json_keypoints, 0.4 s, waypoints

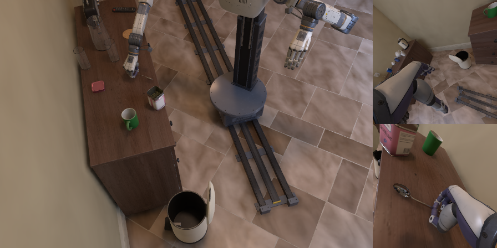R 632 -419 841, 4 0 -100, 99 15 4, 0, tips 18 36 106, 20 48 106, 7 45 63, -10 41 57, -22 41 51. L 422 429 1209, 0 0 -100, -100 0 0, 96, tips 15 12 123, 21 -106 124, 4 -106 125, -13 -107 122, -28 -104 102. Base. Camera 1573 664 2323, -44 -35 -83, -53 85 -7
{"right": {"points": [626.8, -419.4, 960.7, 622.2, -420.7, 840.4, 641.9, -417.7, 841.2], "thumb": [17.6, 35.9, 105.6], "index": [19.8, 47.7, 106.2], "middle": [6.7, 44.7, 63.4], "ring": [-9.7, 41.0, 56.8], "little": [-21.7, 40.8, 51.3]}, "left": {"points": [421.5, 428.7, 1328.6, 363.5, 428.7, 1208.6, 479.5, 428.7, 1208.6], "thumb": [15.0, 12.0, 123.1], "index": [21.1, -105.6, 124.2], "middle": [4.0, -106.2, 125.3], "ring": [-12.6, -106.9, 121.5], "little": [-28.2, -104.4, 102.2]}, "base": [0.0, 0.0, 0.000]}

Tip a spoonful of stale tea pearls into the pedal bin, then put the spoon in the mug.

{"right": {"points": [627.5, -419.3, 989.6, 622.8, -420.2, 869.3, 642.6, -417.3, 870.2], "thumb": [19.1, 49.6, 98.5], "index": [22.9, 36.0, 97.4], "middle": [6.6, 44.8, 62.4], "ring": [-10.7, 43.4, 55.5], "little": [-21.3, 40.6, 51.1]}, "left": {"points": [421.6, 428.6, 1328.5, 363.6, 428.6, 1208.5, 479.6, 428.6, 1208.5]}, "base": [0.0, 0.1, 0.000]}
